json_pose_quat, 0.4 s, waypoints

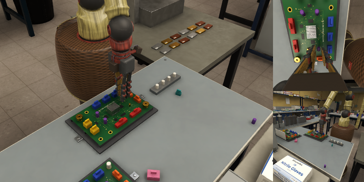R 417 -175 945, 0 0 -100, -100 0 0, 20. Base. Camera 994 -690 1610, -53 55 -65, 71 70 1
{"arm": {"position": [0.417, -0.175, 0.945], "rotation": [0.001, 0.707, -0.708, 0.000], "gripper": 0.020}, "base": [0.000, 0.000, 0.000]}

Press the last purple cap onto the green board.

{"arm": {"position": [0.471, -0.138, 0.984], "rotation": [0.002, 0.707, -0.708, -0.001], "gripper": 0.029}}
